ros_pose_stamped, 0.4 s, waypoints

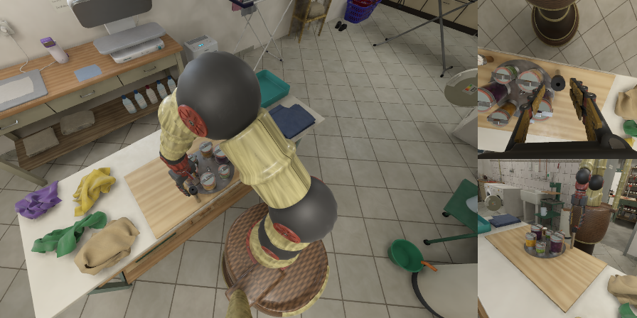R 430 124 219, 0 0 -100, -26 96 0, 57. Camera 31 152 1007, 42 -31 -85, -59 -80 0
pose: {position: {x: 0.4298, y: 0.1238, z: 0.2190}, orientation: {x: 0.133, y: -0.991, z: 0.001, w: 0.001}}
gripper: {position: 0.0571}

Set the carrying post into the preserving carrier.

pose: {position: {x: 0.4301, y: 0.1267, z: 0.1774}, orientation: {x: 0.132, y: -0.991, z: -0.001, w: 0.001}}
